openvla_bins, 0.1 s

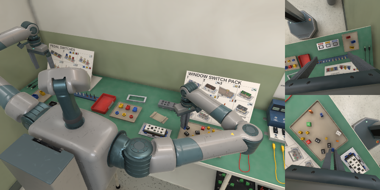R 239 175 1197, 3 77 64, -93 26 -26, 11. L -607 -162 1295, 3 77 64, -91 -25 34, 128. Base. Camera 992, -3 -77 -64

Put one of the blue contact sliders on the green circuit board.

105 125 133 131 148 145 13 128 128 128 128 128 128 255 128 128 128
